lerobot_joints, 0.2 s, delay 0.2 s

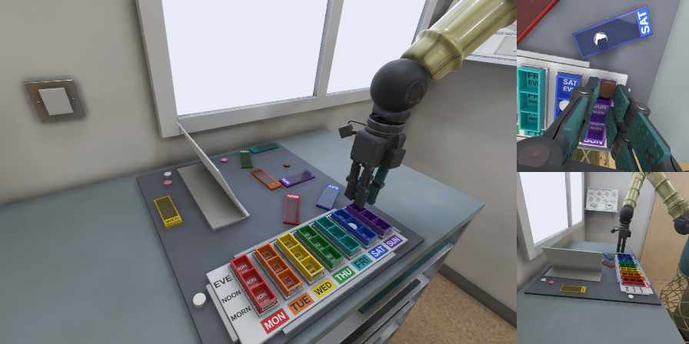R joints 153 35 15 133 -63 -44 77, 540 -261 76, 1 0 -100, -42 -91 0, 19. Torso joints 625. Base. Camera 447 229 398, 52 -67 -53, -77 -64 4
{"j1.pos": 152.9, "j2.pos": 35.0, "j3.pos": 15.1, "j4.pos": 132.6, "j5.pos": -62.5, "j6.pos": -43.7, "j7.pos": 77.0, "grip.pos": 17, "t1.pos": 625.0, "forward.pos": 0.0, "left.pos": 0.0, "turn_left.pos": 0.0}

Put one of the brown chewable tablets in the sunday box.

{"j1.pos": 152.3, "j2.pos": 35.6, "j3.pos": 15.4, "j4.pos": 134.5, "j5.pos": -64.9, "j6.pos": -43.2, "j7.pos": 73.0, "grip.pos": 14, "t1.pos": 624.6, "forward.pos": 0.0, "left.pos": 0.0, "turn_left.pos": 0.0}
